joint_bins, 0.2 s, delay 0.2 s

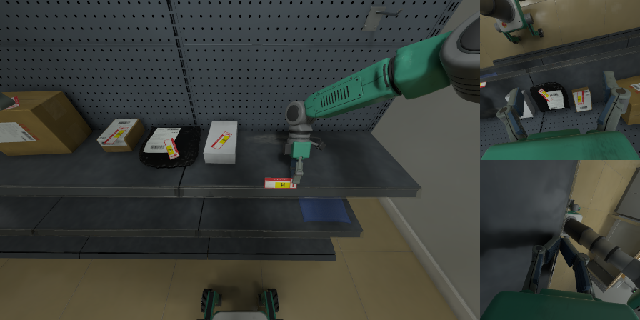R joints 111 11 33 79 -28 -74 -59, 470 -188 14, -53 1 -85, -85 1 53, 1. L joints 165 -18 -42 112 25 -70 -48, 363 431 333, 0 0 -100, 0 100 0, 116. Torso joints 333. Base. Head 0 45. Camera 125 0 458, 70 0 -71, 0 -100 0

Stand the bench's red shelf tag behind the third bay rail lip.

128 128 128 128 128 128 128 1 128 128 128 128 128 128 128 255 128 128 128 128 128 128
